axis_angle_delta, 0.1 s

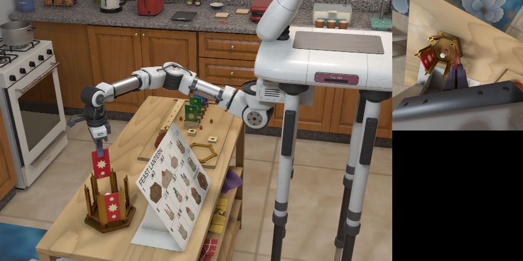R 764 310 246, 1 0 -100, 59 -81 0, 3. Base. Camera 53 1685 1181, 22 -84 -49, -97 -24 -2

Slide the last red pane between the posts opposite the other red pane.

position: 0.0 0.0 -2.9; gripper: 0.0
base: 0.0 0.0 0.0
